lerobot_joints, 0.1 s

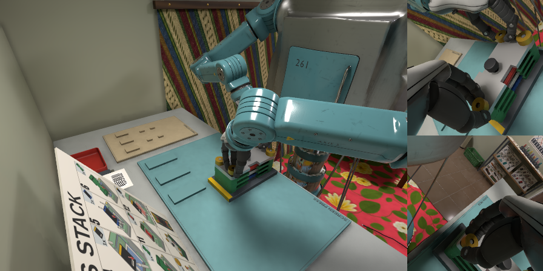R joints 50 32 -64 121 70 -73 -26, 313 -25 98, 0 -1 -100, -19 98 -1, 19, tips 15 30 124, 24 63 125, 7 64 125. L joints 70 23 -74 81 97 -72 -62, 456 29 98, 0 0 -100, 36 93 1, 18, tips 17 -30 124, 24 -64 125, 6 -63 125. Torso joints 322. Base. Camera 752 323 443, -49 -70 -52, -82 57 0
{"right_j1.pos": 49.8, "right_j2.pos": 32.3, "right_j3.pos": -64.5, "right_j4.pos": 121.4, "right_j5.pos": 70.3, "right_j6.pos": -72.9, "right_j7.pos": -25.9, "right_grip.pos": 19, "right_thumb_x.pos": 14.7, "right_thumb_y.pos": 30.3, "right_thumb_z.pos": 124.1, "right_index_x.pos": 24.3, "right_index_y.pos": 63.1, "right_index_z.pos": 125.3, "right_middle_x.pos": 6.8, "right_middle_y.pos": 64.4, "right_middle_z.pos": 125.3, "left_j1.pos": 70.2, "left_j2.pos": 22.7, "left_j3.pos": -73.8, "left_j4.pos": 80.8, "left_j5.pos": 96.9, "left_j6.pos": -71.7, "left_j7.pos": -61.7, "left_grip.pos": 19, "left_thumb_x.pos": 16.9, "left_thumb_y.pos": -30.3, "left_thumb_z.pos": 123.9, "left_index_x.pos": 24.0, "left_index_y.pos": -63.9, "left_index_z.pos": 124.8, "left_middle_x.pos": 6.0, "left_middle_y.pos": -63.2, "left_middle_z.pos": 124.9, "t1.pos": 322.4, "forward.pos": 0.0, "left.pos": 0.0, "turn_left.pos": 0.0}

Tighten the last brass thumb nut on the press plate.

{"right_j1.pos": 41.5, "right_j2.pos": 33.3, "right_j3.pos": -62.3, "right_j4.pos": 131.6, "right_j5.pos": 46.0, "right_j6.pos": -74.2, "right_j7.pos": 6.3, "right_grip.pos": 5, "right_thumb_x.pos": 14.2, "right_thumb_y.pos": 31.2, "right_thumb_z.pos": 124.1, "right_index_x.pos": 24.3, "right_index_y.pos": 63.0, "right_index_z.pos": 125.2, "right_middle_x.pos": 6.8, "right_middle_y.pos": 64.4, "right_middle_z.pos": 125.3, "left_j1.pos": 74.2, "left_j2.pos": 12.1, "left_j3.pos": -75.4, "left_j4.pos": 63.5, "left_j5.pos": 102.9, "left_j6.pos": -89.1, "left_j7.pos": -91.6, "left_grip.pos": 5, "left_thumb_x.pos": 16.5, "left_thumb_y.pos": -31.2, "left_thumb_z.pos": 123.4, "left_index_x.pos": 23.4, "left_index_y.pos": -63.9, "left_index_z.pos": 124.3, "left_middle_x.pos": 6.0, "left_middle_y.pos": -62.6, "left_middle_z.pos": 124.4, "t1.pos": 322.3, "forward.pos": 0.0, "left.pos": 0.0, "turn_left.pos": 0.0}
